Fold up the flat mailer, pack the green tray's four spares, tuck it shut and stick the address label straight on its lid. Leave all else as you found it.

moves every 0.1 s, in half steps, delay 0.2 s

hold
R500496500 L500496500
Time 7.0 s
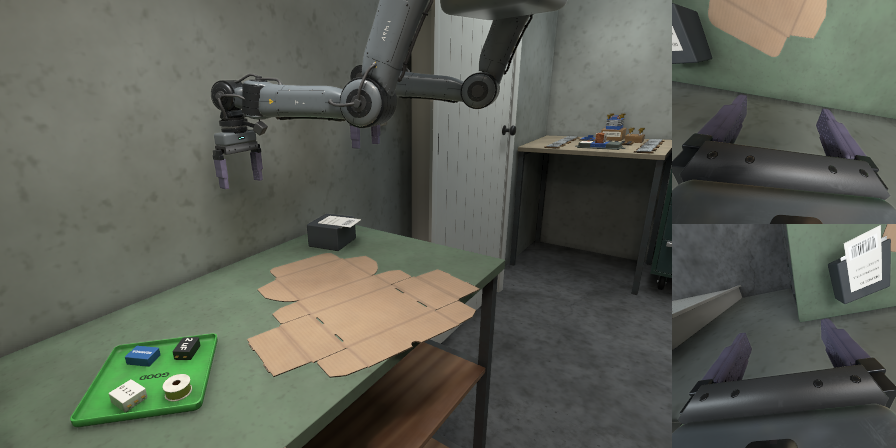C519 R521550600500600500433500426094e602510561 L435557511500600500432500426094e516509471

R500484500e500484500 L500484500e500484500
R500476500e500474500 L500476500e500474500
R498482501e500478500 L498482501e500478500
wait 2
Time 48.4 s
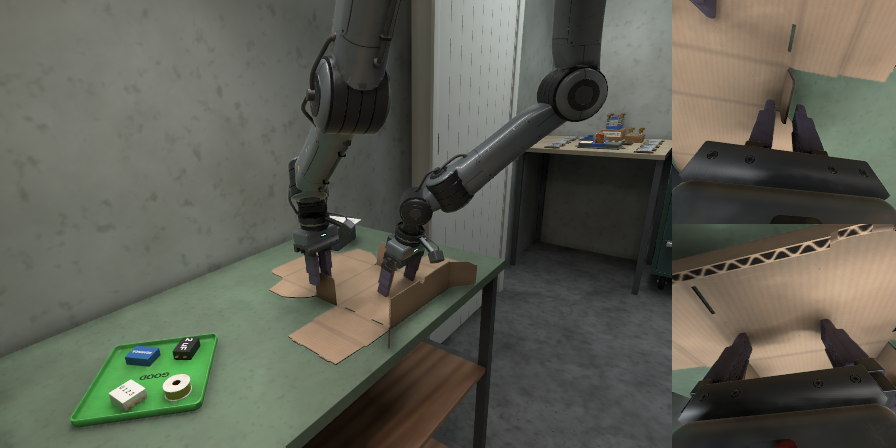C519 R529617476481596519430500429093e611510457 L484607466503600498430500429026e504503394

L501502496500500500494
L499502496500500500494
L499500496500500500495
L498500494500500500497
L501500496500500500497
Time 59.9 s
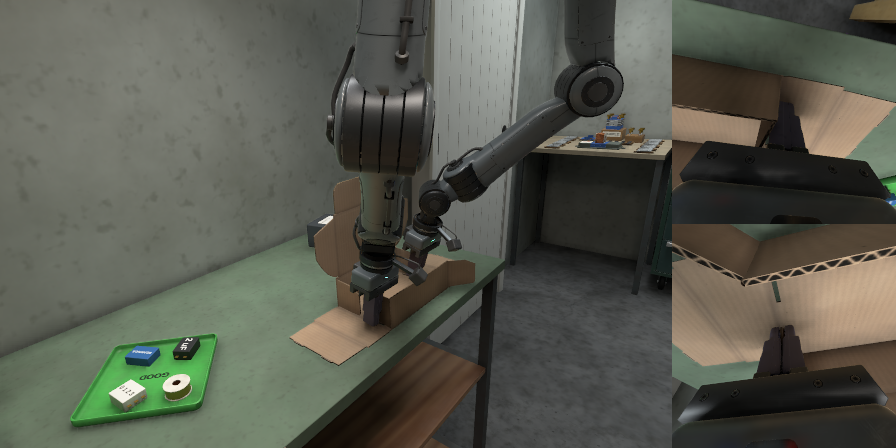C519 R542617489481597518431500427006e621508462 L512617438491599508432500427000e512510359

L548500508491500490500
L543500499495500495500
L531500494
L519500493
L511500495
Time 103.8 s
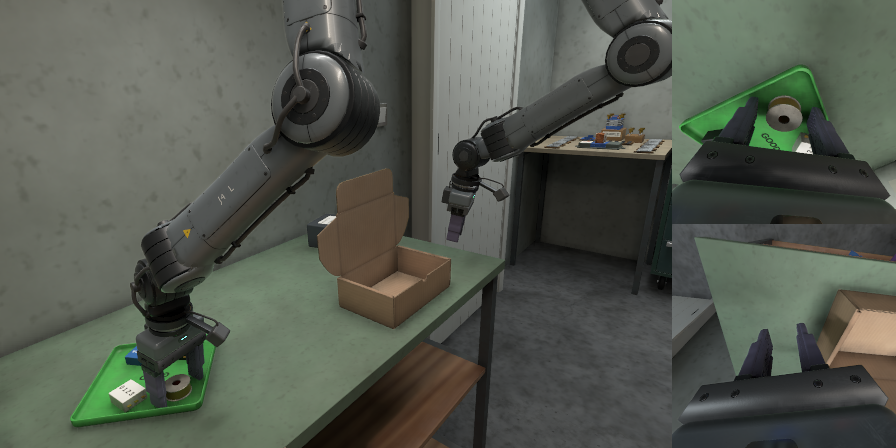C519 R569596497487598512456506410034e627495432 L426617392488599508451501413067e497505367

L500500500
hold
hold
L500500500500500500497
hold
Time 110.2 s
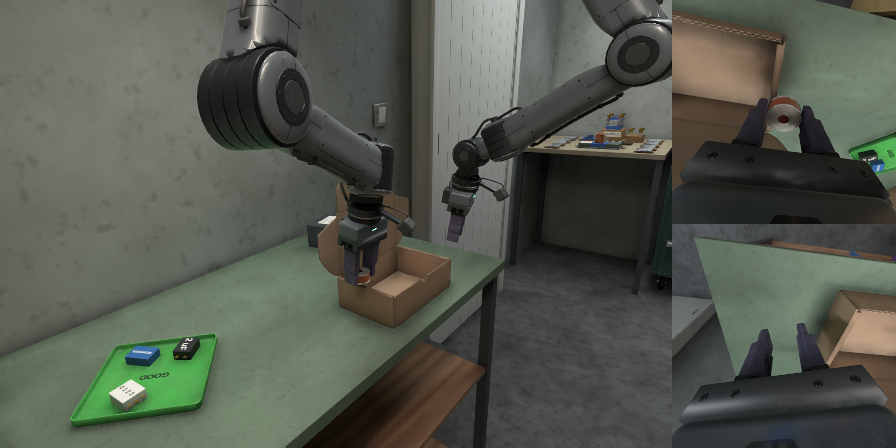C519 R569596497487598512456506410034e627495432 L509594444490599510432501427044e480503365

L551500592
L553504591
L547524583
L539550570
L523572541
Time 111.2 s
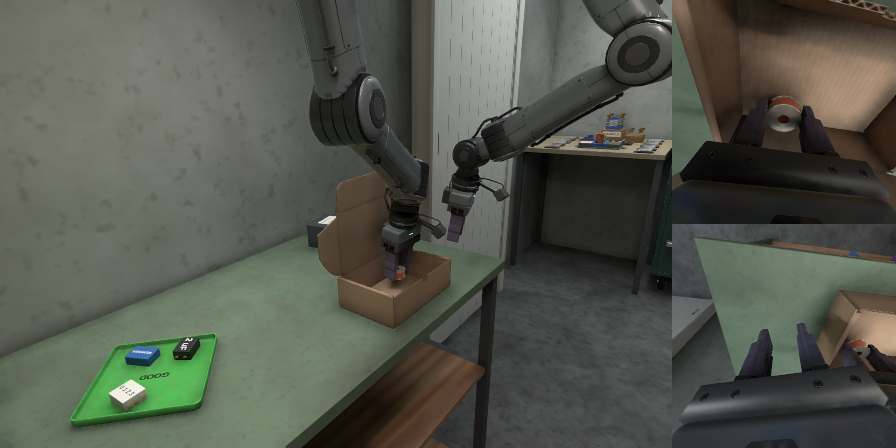C519 R569596497487598512456506410034e627495432 L530613480489599510432500427044e504508407

hold
hold
hold
L498454501
L497408497
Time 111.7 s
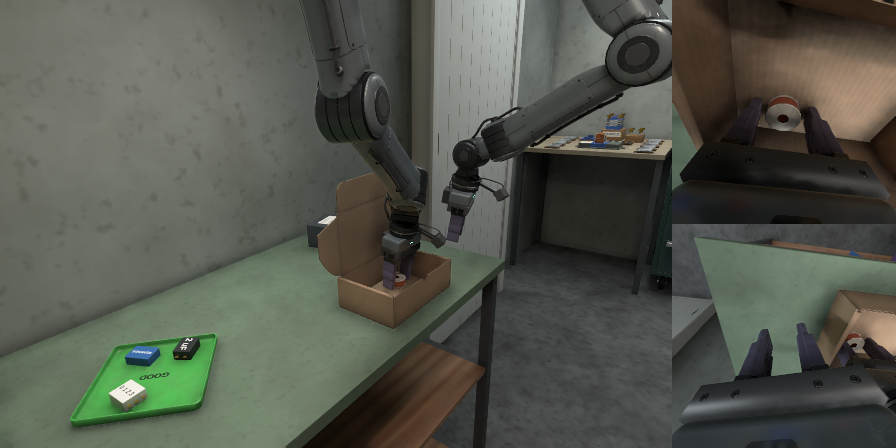C519 R569596497487598512456506410034e627495432 L530617479489599510432500427058e506508409

L487404474
L475420453500498500500
L460450428
L451478410500498500500e436494416
L447492402
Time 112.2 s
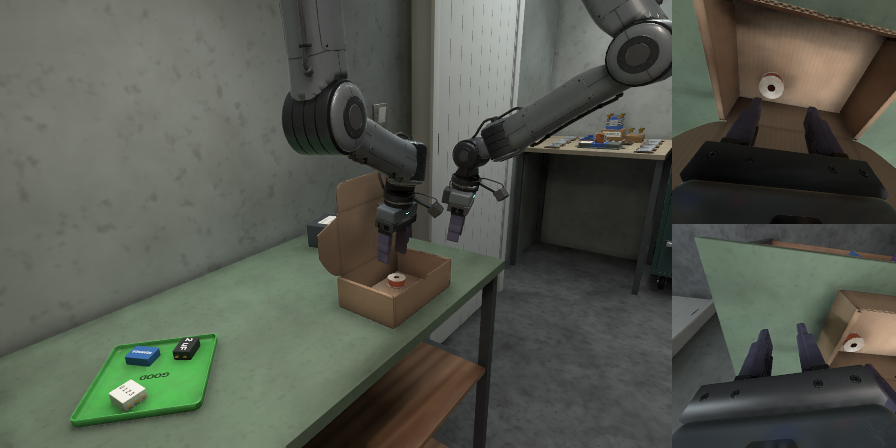C519 R569596497487598512456506410034e627495432 L526596473490599511433501426058e496510395

L443496403500498500500
L442498408500496500500
L437498411499496502504
L427500418
L420502426500498500500e471456421
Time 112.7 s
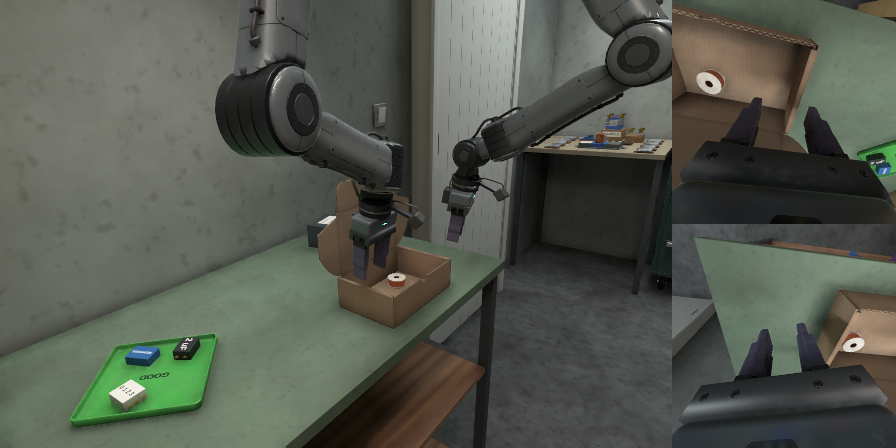C519 R569596497487598512456506410034e627495432 L510594447490599510434501424058e481505370

L416504431500496500500e476454426
L412504434500496500500e481454435
L411504437e481454443
L410506441500498500500e479458454
L408506448500496500500e478462464
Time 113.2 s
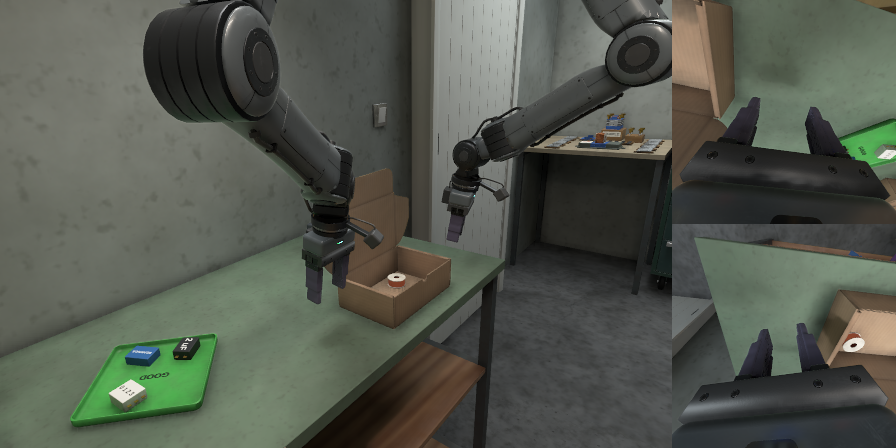C519 R569596497487598512456506410034e627495432 L487594427489599510437500423062e474493349

L402504451e474466472
L401504454500498500500e470470479
L401506454500496500500e469472485
L401504456e467474492
L401504456500498500500
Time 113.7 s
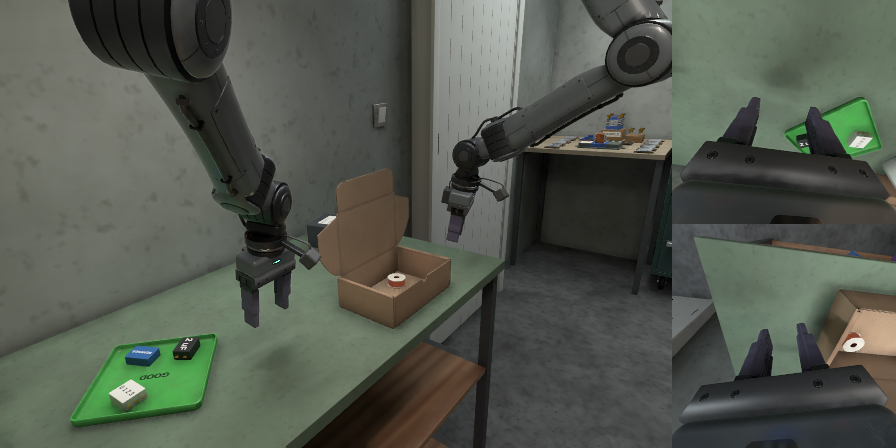C519 R569596497487598512456506410034e627495432 L460596412489599509439501421062e467483339

L399504456500496500500
L401506456
L401506456500498500500
L401504456
L401504456498496501500
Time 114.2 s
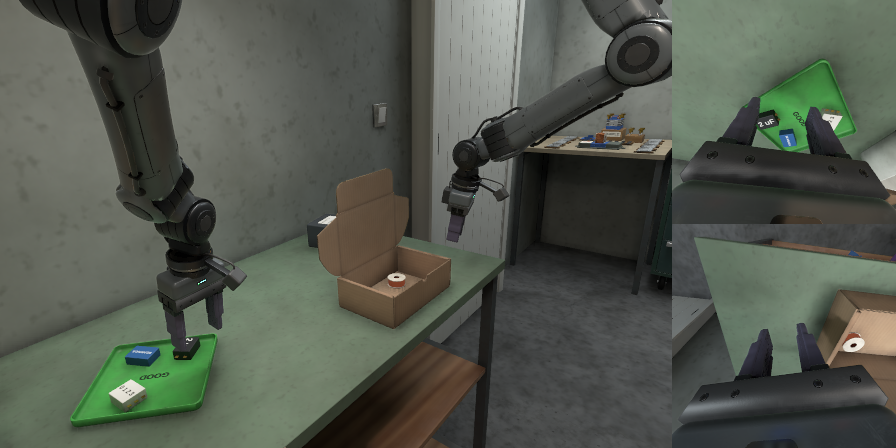C519 R569596497487598512456506410034e627495432 L433597400489599509441501420062e458476338

L404506459
L427522468500498500500
L453536479
L481526491
L495508497
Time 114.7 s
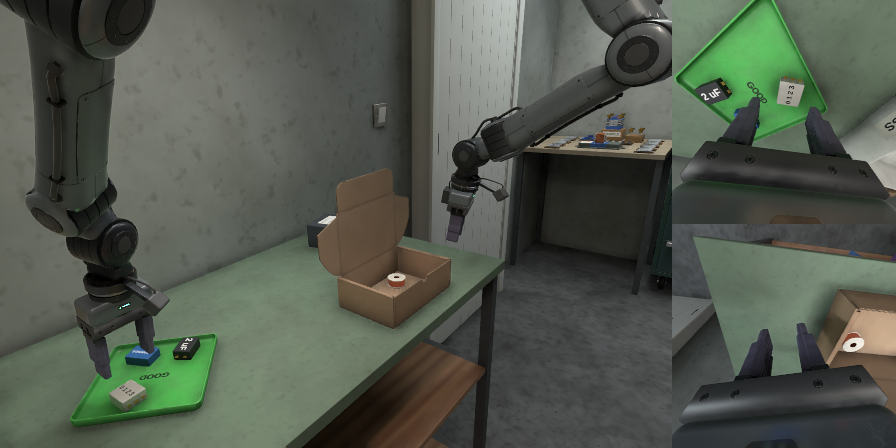C519 R569596497487598512456506410034e627495432 L408601389489599509443501418062e450476343

hold
hold
L501500502
hold
L500518500
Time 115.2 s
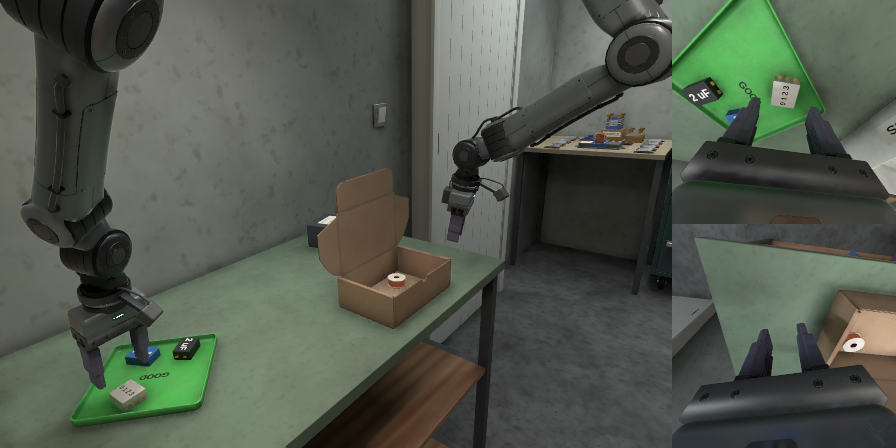C519 R569596497487598512456506410034e627495432 L407603389488599509443501418062e450478345

L502550499500498500500
L505564503
L503554503
L500534500
hold
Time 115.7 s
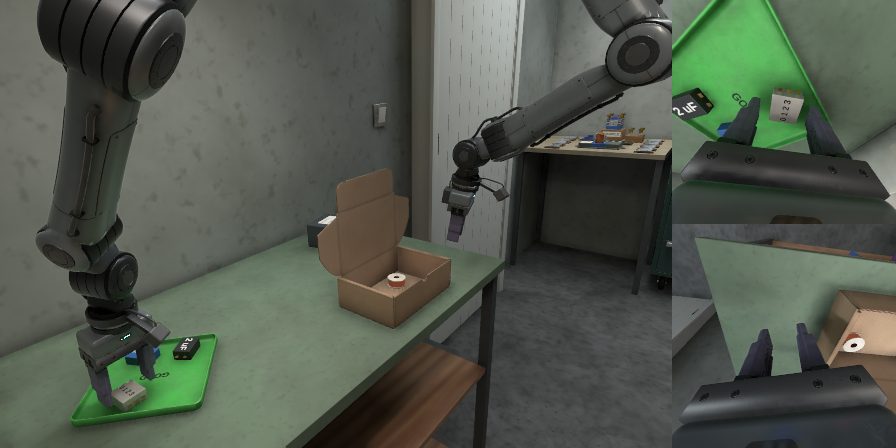C519 R569596497487598512456506410034e627495432 L408614389489599509443501418062e452485351

hold
L500500500500500500497
hold
hold
hold
hold
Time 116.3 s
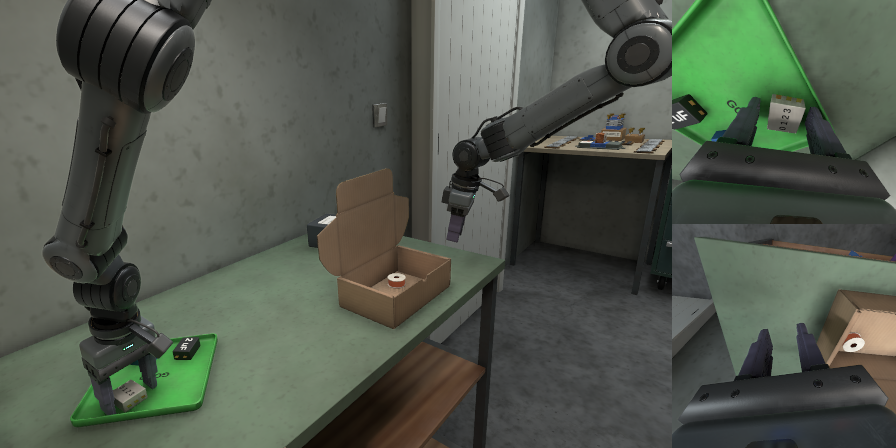C519 R569596497487598512456506410034e627495432 L408617389488599509443501418062e453488355

L500500500500500500497
hold
L500500500500500500497
hold
L500500500500500500497
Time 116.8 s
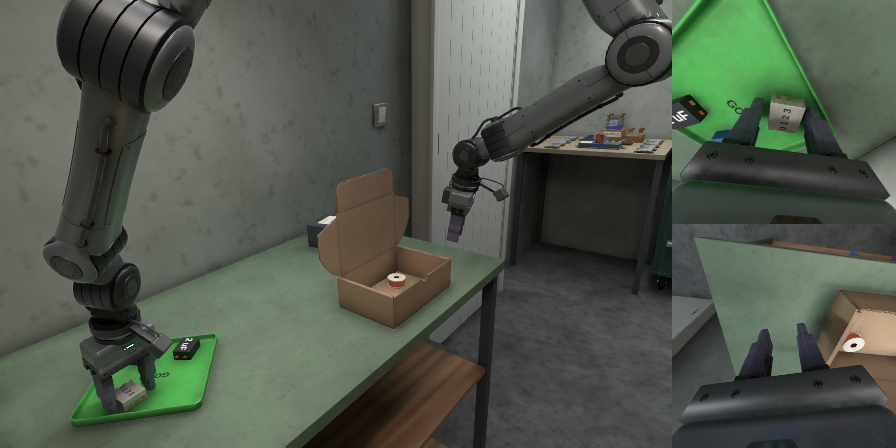C519 R569596497487598512456506410034e627495432 L408617389488599509443501418053e453488355

hold
L500500500500500500497
hold
L500500500500500500497
hold
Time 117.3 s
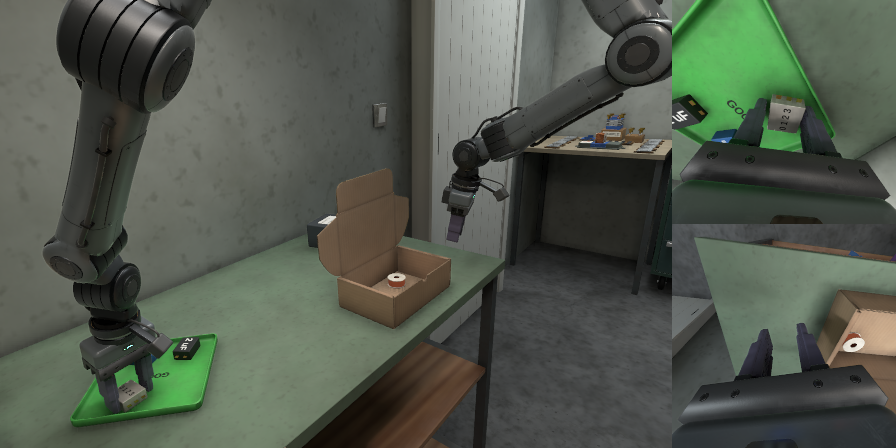C519 R569596497487598512456506410034e627495432 L408617389488599509443501418047e453488355

L500500500500500500497
hold
L500500500500500500497
hold
L500500500500500500497
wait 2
L500498500
L500488500
L499474498
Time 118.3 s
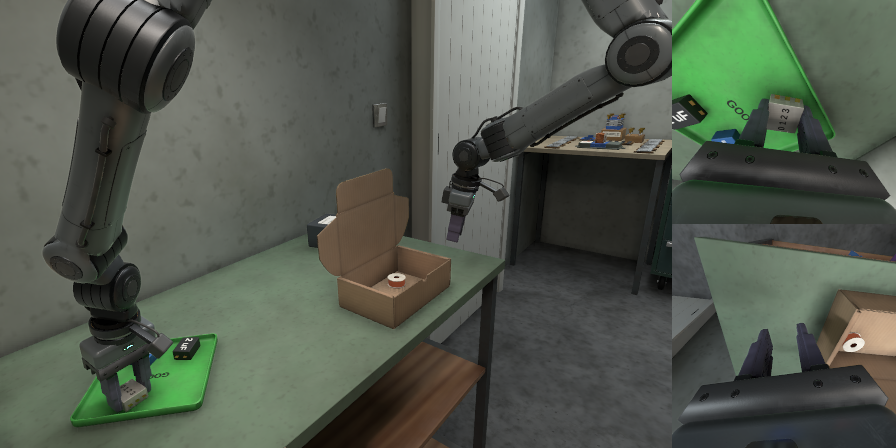C519 R569596497487598512456506410034e627495432 L408617389488599509443501418040e453488355

L499456498e488466464
L498444501
L498462501
hold
hold
